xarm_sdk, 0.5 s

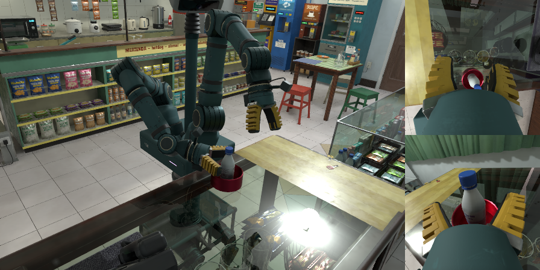R 241 455 79, -49 87 -10, 87 49 0, 85. L 199 553 223, 18 43 -88, 98 -14 12, 62. Camera 862 1005 575, -61 -66 -44, -74 67 4
right.set_servo_cartesian([240.5, 454.6, 78.9, 178.8, -84.4, 120.7])
right.set_gripper_position(824)
left.set_servo_cartesian([198.8, 553.4, 222.7, 172.0, -26.8, 85.4])
left.set_gripper_position(600)

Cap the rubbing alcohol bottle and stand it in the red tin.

right.set_servo_cartesian([273.4, 397.0, 106.7, 180.3, -75.0, 119.4])
right.set_gripper_position(850)
left.set_servo_cartesian([198.9, 553.0, 222.7, 171.9, -26.8, 85.4])
left.set_gripper_position(589)
